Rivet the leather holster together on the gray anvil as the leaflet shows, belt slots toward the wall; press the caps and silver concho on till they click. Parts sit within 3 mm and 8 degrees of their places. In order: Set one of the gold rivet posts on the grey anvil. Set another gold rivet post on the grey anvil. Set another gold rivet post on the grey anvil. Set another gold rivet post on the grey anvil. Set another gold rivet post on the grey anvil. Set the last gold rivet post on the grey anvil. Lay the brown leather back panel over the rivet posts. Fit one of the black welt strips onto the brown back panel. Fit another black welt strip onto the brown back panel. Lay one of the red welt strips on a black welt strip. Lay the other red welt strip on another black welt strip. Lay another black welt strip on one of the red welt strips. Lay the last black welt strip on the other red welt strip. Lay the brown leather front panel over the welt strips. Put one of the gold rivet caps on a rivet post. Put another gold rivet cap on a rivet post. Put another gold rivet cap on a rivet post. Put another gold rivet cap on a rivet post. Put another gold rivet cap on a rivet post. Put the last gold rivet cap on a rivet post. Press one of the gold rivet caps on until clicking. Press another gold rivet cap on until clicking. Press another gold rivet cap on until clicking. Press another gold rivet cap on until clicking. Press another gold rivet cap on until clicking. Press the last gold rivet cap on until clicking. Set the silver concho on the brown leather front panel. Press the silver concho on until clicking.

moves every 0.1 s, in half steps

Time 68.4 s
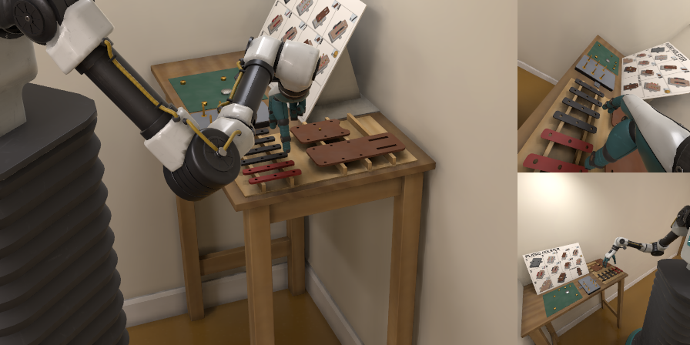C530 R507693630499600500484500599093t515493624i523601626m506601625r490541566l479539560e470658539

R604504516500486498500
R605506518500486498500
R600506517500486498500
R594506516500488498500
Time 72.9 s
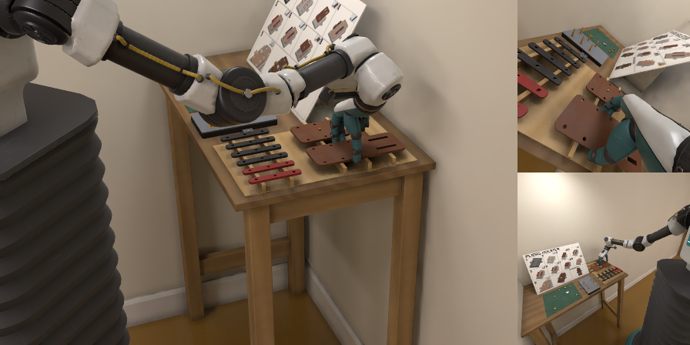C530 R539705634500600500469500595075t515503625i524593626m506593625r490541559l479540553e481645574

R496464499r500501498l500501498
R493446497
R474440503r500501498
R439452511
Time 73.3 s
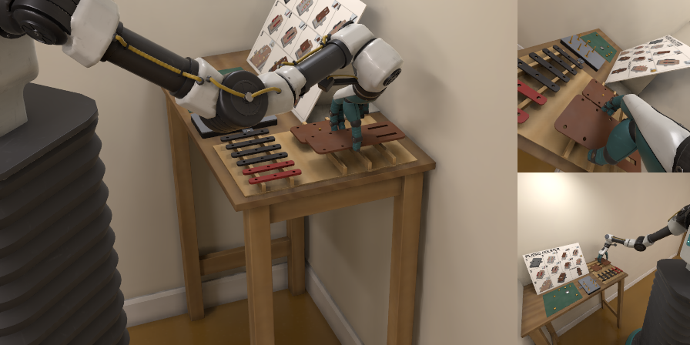C530 R538696634500600500469500595075t515503625i524593626m506593625r490542557l478541551e481646569

R408470518
R390484523
R386494524502500500500
R383498527
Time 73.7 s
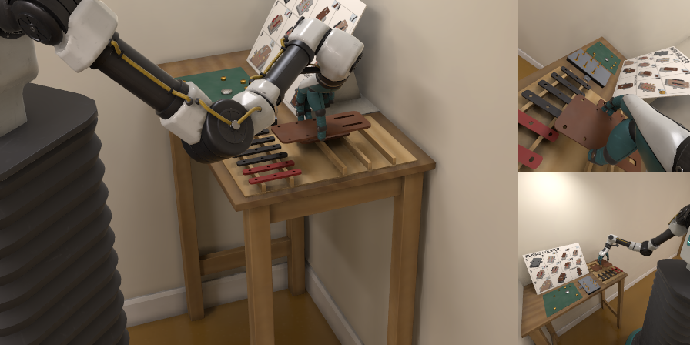C530 R519693639501600500469500595075t515503625i524593626m506593625r490542556l478541551e474656560

R386498532500500500500
R392496541
R401496558500500500500
R416496578
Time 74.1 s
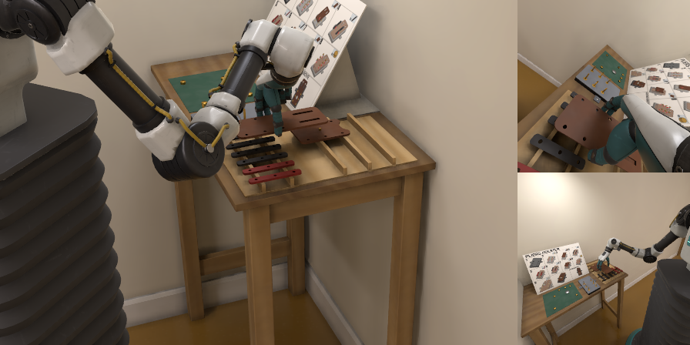C530 R498693647501600500469500595074t515503625i524593626m506593625r490542556l478541551e460666564

R431496593
R445496601
R454498606500498498500
R456496607
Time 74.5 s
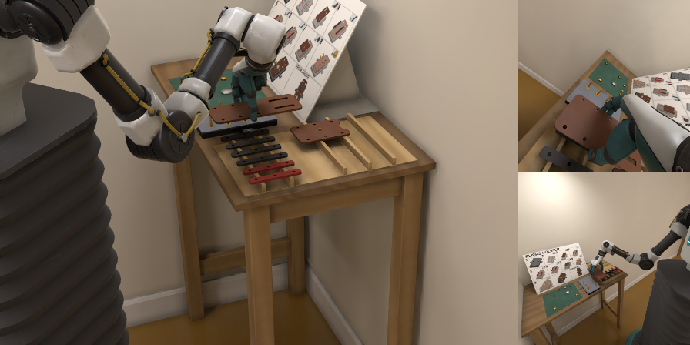C530 R486693667501600500469500595074t515503625i524593626m506593625r490542556l478541551e448666586

R458498599502500498500
R465504579
R476510557
R487516529
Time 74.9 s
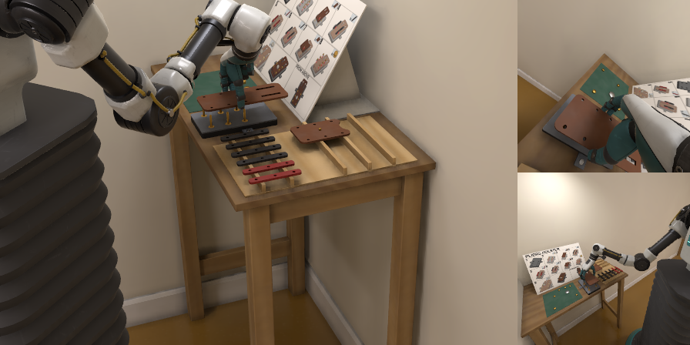C530 R480695684501600500469500595074t515503625i524593626m506593625r490542556l478541551e441660601

R494516511
hold
hold
hold
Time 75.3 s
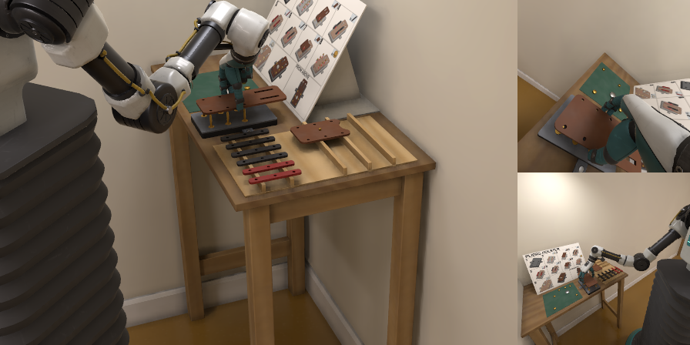C530 R480697685502600501469500595074t515503625i524593626m506593625r490542556l478541551e441660601

R496500501
R496502501500502500500
R496504501
R498504498
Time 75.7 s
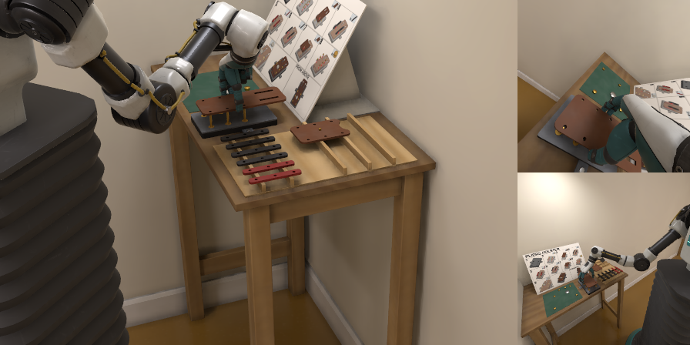C530 R479698685501600501470500595074t515503625i524593626m506593625r490542556l478541551e440660601

R498506498
R498508498500500500500
R498510500
R498514500
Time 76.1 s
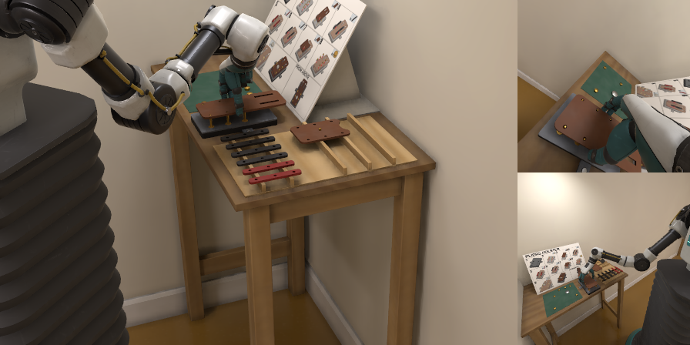C530 R479701685501600500470500595074t515503625i524593626m506593625r490542556l478541551e440660601

R498516498
R498516498
R498512498
R498508500
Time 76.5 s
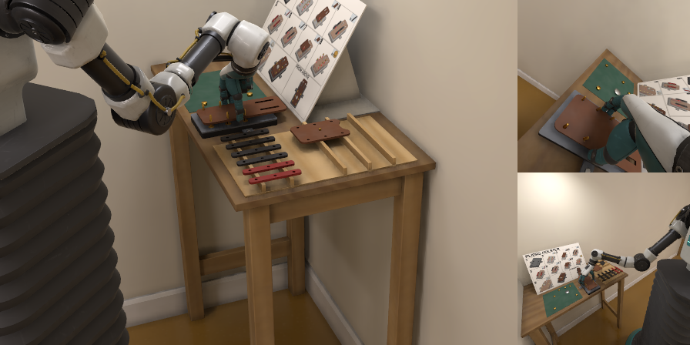C530 R479704685501600500470500595074t515503625i524593626m506593625r490542556l478541551e440660601

hold
R498498500
hold
hold
R498498498t500512500i499494500m500493500
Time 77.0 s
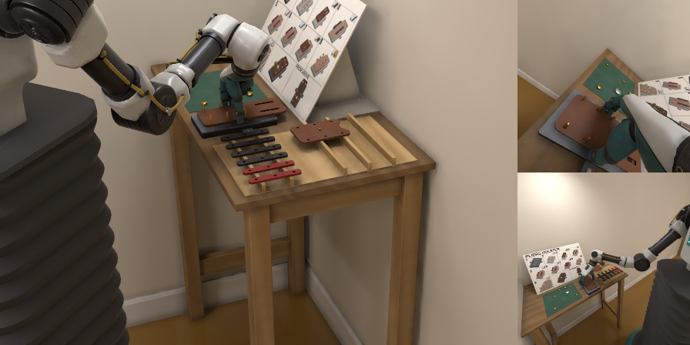C530 R480705686501600500470500595074t515503625i524593626m506593625r490542556l478541551e440660601

Rt500499500i500499500m500499500
Rt500498500i500502500m500502500
Rt500497500i500505500m500504500
Rt500493500i500508500m500508500r500499502l500499502
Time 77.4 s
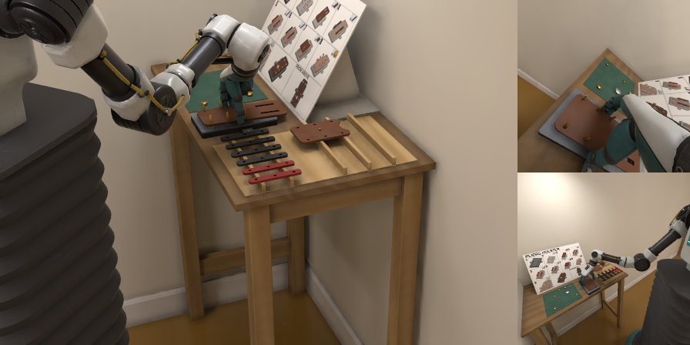C530 R480705685501600501470500595080t515500624i524595626m506595625r490542556l478541551e440660601

R496496499t500493500i500505500m500508500r500497503l500499504
R496488499m500507500r500499506l500499503
R496478499m500502500r500499504l501499505
R498464500m500499500
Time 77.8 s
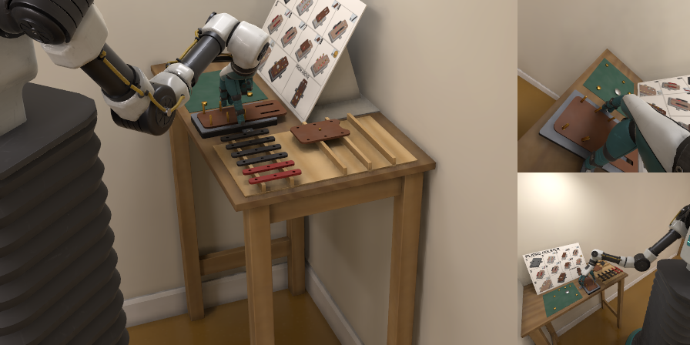C530 R479704685501600501470500595094t515493624i524600626m507603625r490540561l478540556e440660601

R498456500m500498500r500500502l501499504
R498456500r500500502l500500502
R498466498r500500502
R498480498r500500502
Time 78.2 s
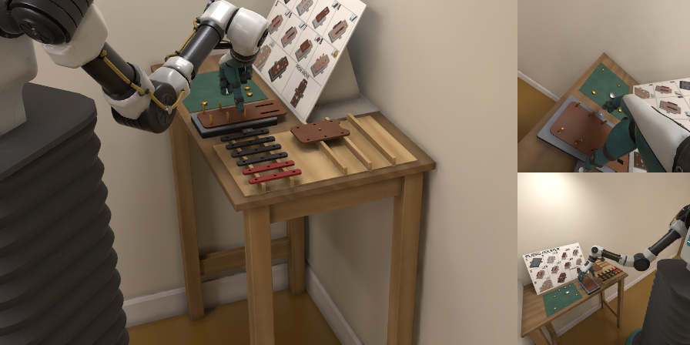C530 R479696685501600501470500595093t515493624i524600626m506601625r490540564l479539559e441660602

hold
Rr500500502
hold
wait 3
R496498501
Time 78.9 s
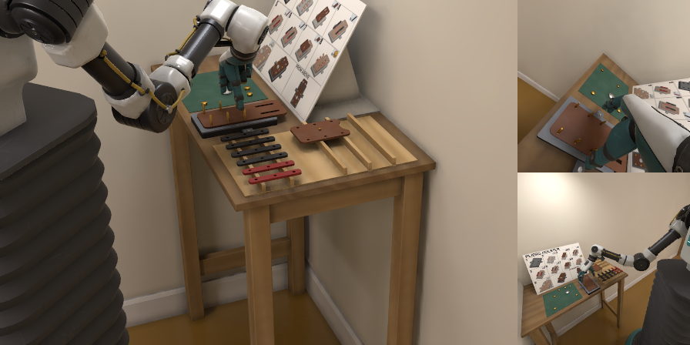C530 R480696685501600501470500595093t515493624i524600626m506601625r490540566l479539559e441660602

hold
hold
hold
R500496488t500505500i500495500m500494500
R503496473t500511500i500489500m500488500
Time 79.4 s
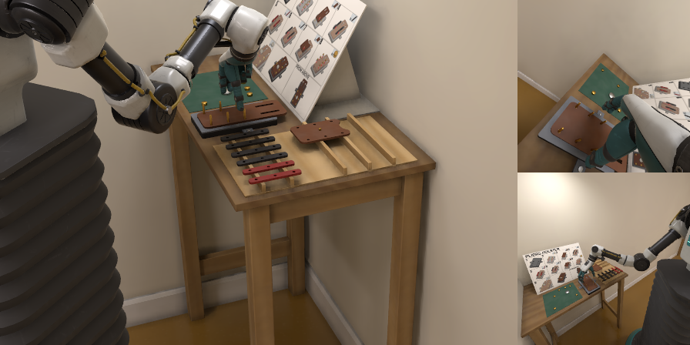C530 R480696684501600501470500595086t515496625i524597626m506598625r490540566l479539559e441660601

R510496452t500511500i500490500m500488500
R513496435t500510499i500490499m500488500
R517496412498500502500t500510500i500490500m500488500
R520498397498498502500t500511500i500489500m500488500
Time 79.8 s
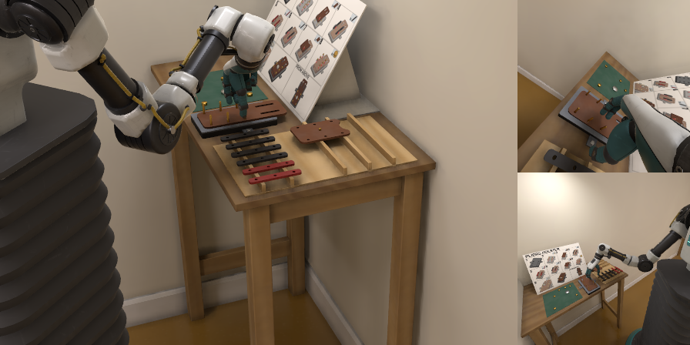C530 R483696670501600500470500595057t515510624i524582626m506581625r490540566l479539559e443666591

R520504403t500511500i500488500m500488500
R515510424t500510500i500488500m500488500
R507516456t500509500i500488500m500489500
R501520482t500510500i500494500m500495500
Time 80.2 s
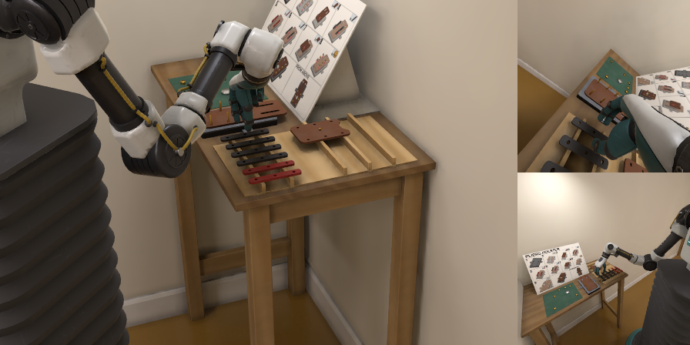C530 R485698657500600500469500595029t515523625i524567626m506566625r490540566l479539559e447670576

R497514496t500501500
Rt501508498i499494498m500495498r500501498l500500499
R498498498t500503499i500497499m500498499r499500500l501500500
Rt501511498i499495499m500495499r500500498l500500499
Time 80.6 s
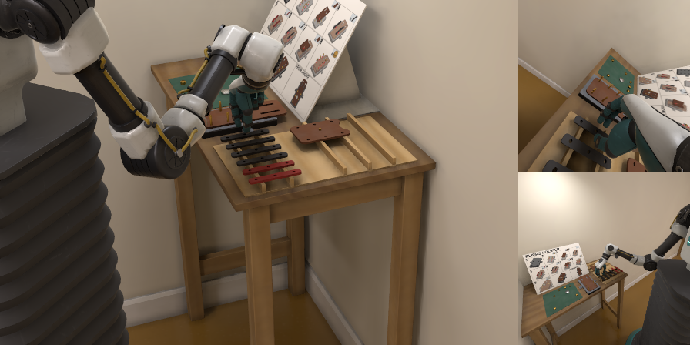C530 R485700657500600500469500595019t515529623i523563624m506563624r490540566l479539559e447670575

Rt499500501i500502501m500502501r500500501l500500501
R498504500t500504499i500499500m500498500r500500499l500500499
R498514500t499496501i501503501m500503501r500500501l500500501
R498522500
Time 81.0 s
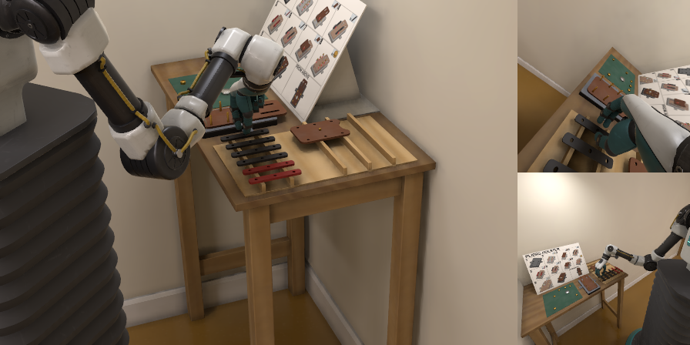C530 R486702657500600500469500595017t515531624i524564625m506563625r490540566l478539559e447670575

R498520498
R498514498
hold
hold
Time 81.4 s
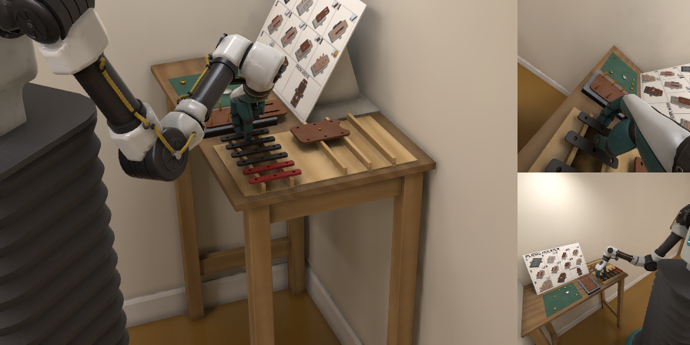C530 R486705656500600500469500595021t515529624i524565626m506565625r490540566l478539560e446671574

hold
Rt500505500i500494500m500495500
R498498500
Rt500505500i500494500m500495500
Rt501500500i500498500m500499500
Rt501505499i499497499m500498499r500500499l501500499
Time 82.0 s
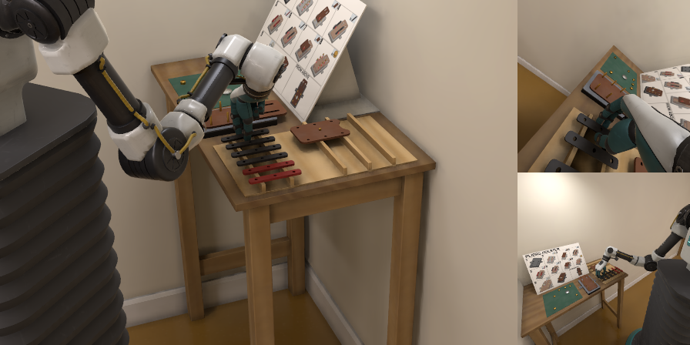C530 R486705656500600500469500595014t515532625i524560626m507561626r490540566l478539560e446671574

Rt501508497i499496498m500497498r500500497l501500497
hold
R498496500t500508498i499495499m499496499r500500497l500500497
R496488501r500500497
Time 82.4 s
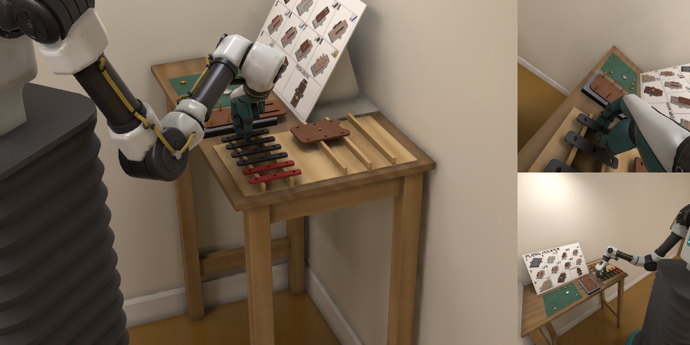C530 R486705656500600500469500595012t515533624i524559626m506560625r490540562l479539556e446671574

R496478501r500500497l500500498
R496460501t501508498r500500497l501501498
R495448507
R484450535r500501498l500501498
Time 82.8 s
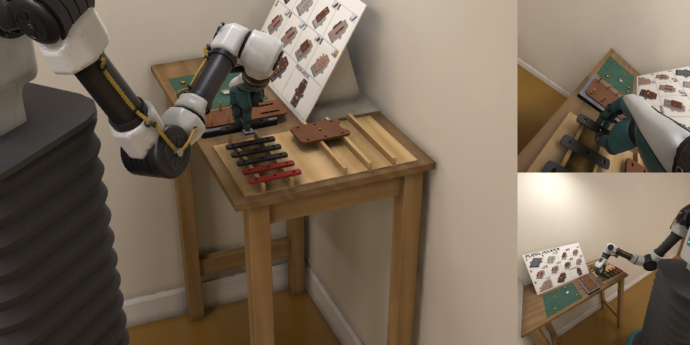C530 R485698658501600500469500595012t514532624i524559626m506560626r491540559l479540554e447670575

R469462566
R459478588
R456490595r499501499l500501499
R456496597500500500500
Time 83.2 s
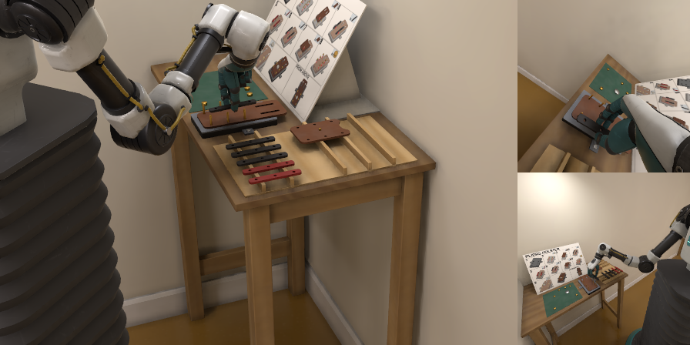C530 R478694675500600500469500595012t514532624i524559626m506560626r490541558l478541552e441666591

R457498593
R463500580
R470506560
R482512536
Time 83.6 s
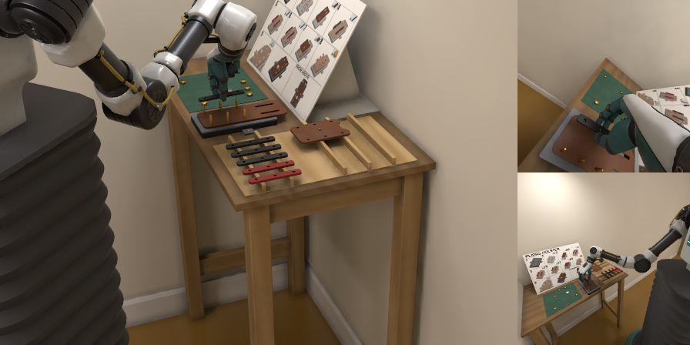C530 R472696690500600500469500595012t514532624i524559626m506560626r490541557l478542552e436659604

R489516516
R494510503
hold
R498498500
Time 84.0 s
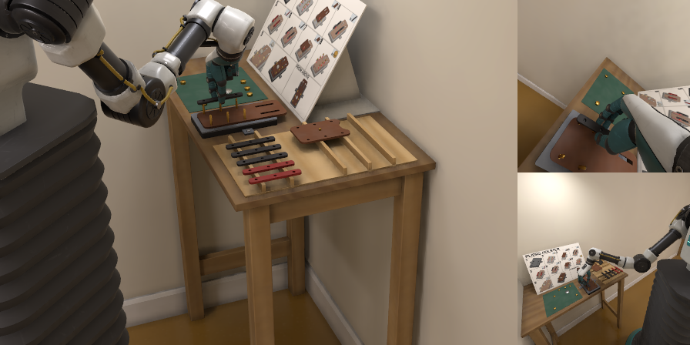C530 R471698691500600500469500595012t514532624i524559626m506560626r490541557l478542552e435658606

hold
hold
R496498501502506502500
R496500501504510501500
